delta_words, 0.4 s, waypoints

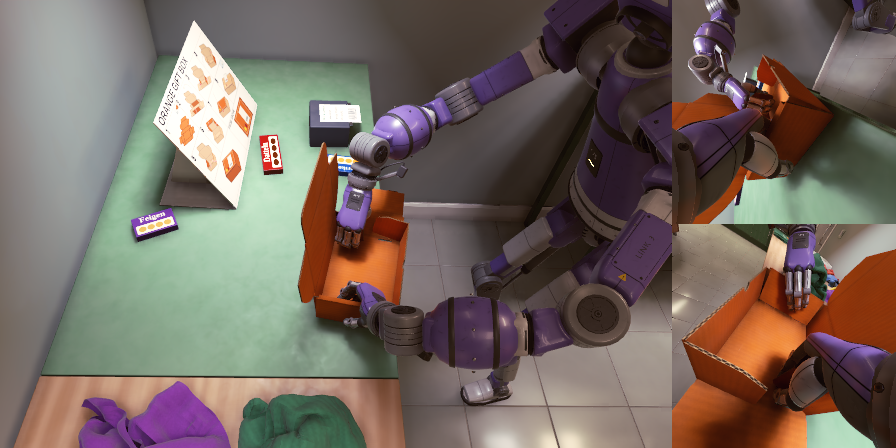R 106 956 754, 5 100 4, -35 5 -93, 10, tips 15 33 124, 20 59 124, 4 58 124, -12 63 122. L 82 930 523, -54 84 8, -15 0 -99, 33, tips 15 -41 124, 21 -90 126, 4 -87 126, -13 -83 122. Base. Camera 1773, 5 77 64, 100 -6 0

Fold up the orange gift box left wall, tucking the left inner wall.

R right 3 down 9 away 2 tipaway 1 tipright 1 open 5t499499500i500504501m500504502r500500500 L left 2 up 3 near 3 tipaway 0 close 33t503471486i499517499m500510497r500503499 B500500500
